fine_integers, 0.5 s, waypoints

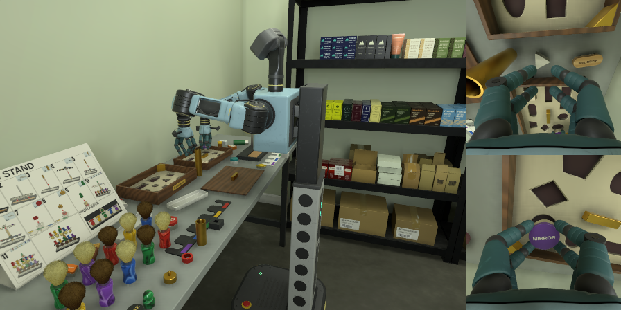R 544 -315 55, 0 1 -100, -20 98 1, 27, tips 19 -21 131, 19 23 130, -19 23 130, -19 -21 130. L 508 -20 106, 0 -1 -100, 100 -10 0, 19, tips 19 18 131, 19 -17 130, -19 -17 130, -19 18 130. Base. Camera -252 1261 553, 35 -89 -30, -93 -36 -1
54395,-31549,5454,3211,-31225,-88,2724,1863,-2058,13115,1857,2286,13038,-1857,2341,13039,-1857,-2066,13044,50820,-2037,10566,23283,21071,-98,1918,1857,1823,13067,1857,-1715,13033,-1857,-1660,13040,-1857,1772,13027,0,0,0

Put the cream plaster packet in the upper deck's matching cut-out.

54389,-31557,5466,3353,-31228,-51,1311,1801,-1019,12832,1957,708,12539,-1757,662,12540,-1857,-609,12544,50841,-1893,8950,23277,21066,-56,2015,1857,1863,13070,1857,-1807,13126,-1857,-1830,13132,-1857,1847,13119,-5,-2,0
